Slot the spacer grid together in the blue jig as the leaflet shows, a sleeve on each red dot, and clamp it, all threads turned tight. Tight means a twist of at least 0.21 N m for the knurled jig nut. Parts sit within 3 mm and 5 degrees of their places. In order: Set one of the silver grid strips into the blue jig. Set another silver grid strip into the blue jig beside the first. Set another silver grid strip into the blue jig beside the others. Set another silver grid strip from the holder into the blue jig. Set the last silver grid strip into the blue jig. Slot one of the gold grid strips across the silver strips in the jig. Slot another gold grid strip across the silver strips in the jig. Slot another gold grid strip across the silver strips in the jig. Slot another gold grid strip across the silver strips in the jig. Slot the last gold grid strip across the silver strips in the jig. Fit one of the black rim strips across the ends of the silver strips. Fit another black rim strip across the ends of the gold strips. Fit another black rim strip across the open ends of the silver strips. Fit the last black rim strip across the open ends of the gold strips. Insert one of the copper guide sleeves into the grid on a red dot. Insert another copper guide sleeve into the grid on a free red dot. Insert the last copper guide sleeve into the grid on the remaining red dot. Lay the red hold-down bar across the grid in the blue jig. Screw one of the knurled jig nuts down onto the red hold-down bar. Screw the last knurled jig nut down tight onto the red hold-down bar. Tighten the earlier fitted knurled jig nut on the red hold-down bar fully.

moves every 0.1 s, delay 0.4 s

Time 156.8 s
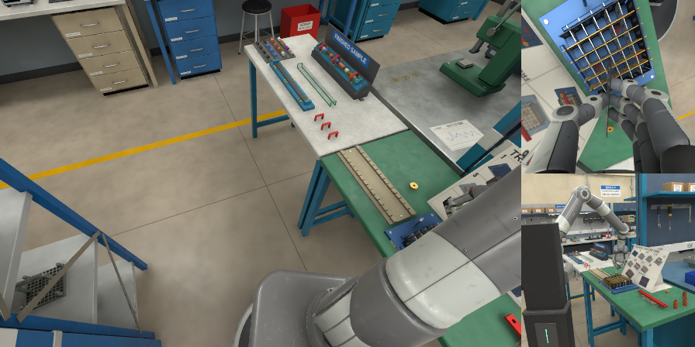C554 R651669326488599501401487511000t500491674i530509677m500509678r470510678e590540288

R513503489500486499500e524510462
R513507489500486499500e527515460
R512508488500486500500e528520458
R511509490501489499500e524521463
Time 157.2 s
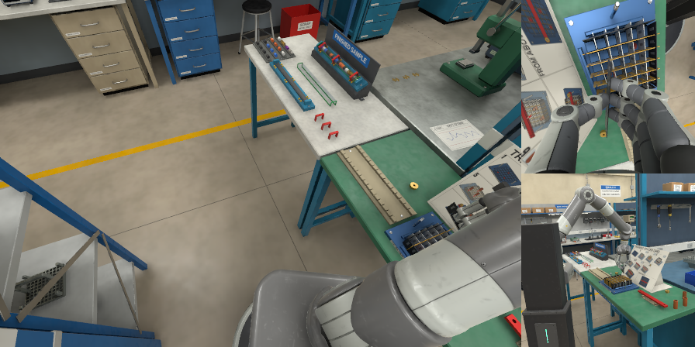C554 R656669321488599499401488491000t500491674i530509677m500509678r470510678e597542280

R507513495501494499500e516515481
R502513499500497500500
R500508501
R500503500
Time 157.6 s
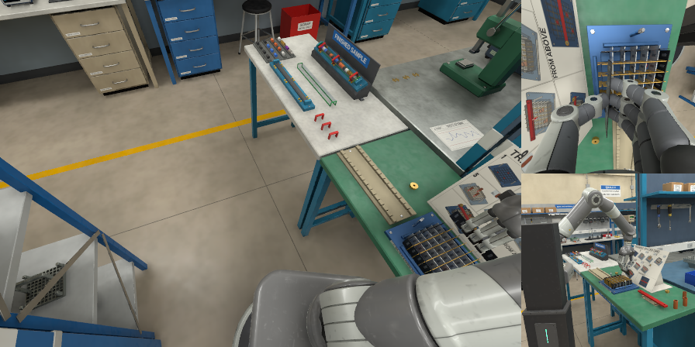C554 R662672316489599496405488470000t500491674i530509677m500509678r470510678e609548263

hold
hold
hold
hold
